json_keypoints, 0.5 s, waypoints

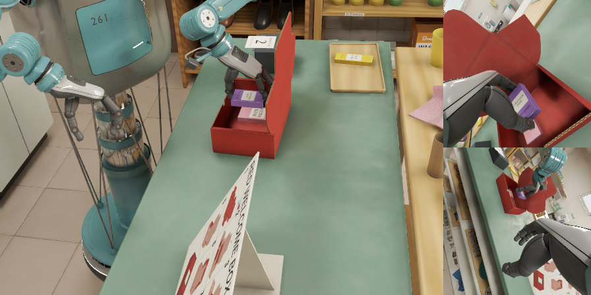R 424 -253 1030, 23 -11 -97, 42 91 0, 56, tips 15 11 124, 21 82 125, 4 82 125. L 505 119 976, -9 12 -99, -83 -56 1, 76, tips 16 -4 125, 21 -97 127, 4 -93 125. Base. Camera 1323 -622 1690, -62 49 -62, 66 75 -7
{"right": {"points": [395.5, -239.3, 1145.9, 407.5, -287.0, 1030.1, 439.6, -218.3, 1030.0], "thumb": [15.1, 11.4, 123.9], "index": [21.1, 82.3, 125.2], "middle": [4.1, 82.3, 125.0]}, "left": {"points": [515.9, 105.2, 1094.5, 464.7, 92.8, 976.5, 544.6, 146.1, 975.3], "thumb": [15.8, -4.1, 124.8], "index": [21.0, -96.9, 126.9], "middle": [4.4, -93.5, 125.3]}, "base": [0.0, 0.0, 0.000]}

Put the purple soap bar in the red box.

{"right": {"points": [394.9, -238.9, 1146.1, 406.9, -286.5, 1030.2, 439.1, -217.4, 1030.2], "thumb": [15.2, 11.2, 123.9], "index": [21.1, 82.5, 125.2], "middle": [4.1, 82.5, 125.1]}, "left": {"points": [531.6, 85.5, 1093.5, 487.6, 82.4, 974.7, 556.1, 126.3, 976.1], "thumb": [16.4, -25.8, 123.7], "index": [21.0, -88.9, 128.8], "middle": [4.4, -83.4, 125.0]}, "base": [-0.1, -0.1, 0.000]}
